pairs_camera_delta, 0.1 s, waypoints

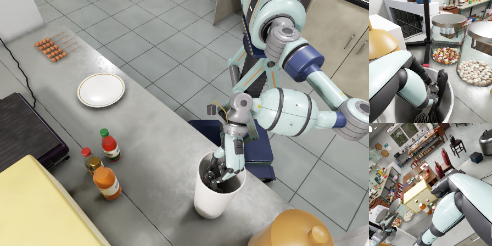R -21 -676 792, 29 95 -15, -96 28 -7, 96, tips 15 -12 123, 21 106 124, 4 106 125, -13 107 122. L 79 149 708, -49 64 60, -36 -77 53, 6, tips 13 -31 124, 15 -61 125, 7 -45 63, -10 -43 56. Camera 1826, 4 -57 -82

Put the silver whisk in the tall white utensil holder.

R: position x=+1 y=+0 z=+1 rotation rx=+0.0 ry=-0.1 rz=+0.0 | L: position x=-1 y=+12 z=+18 rotation rx=-0.1 ry=-0.5 rz=+1.4 grip=-6 thumb thumb_x=+4 thumb_y=-30 thumb_z=-12 index index_x=+6 index_y=+30 index_z=-14 middle middle_x=+0 middle_y=+0 middle_z=+0 ring ring_x=+0 ring_y=+1 ring_z=+0
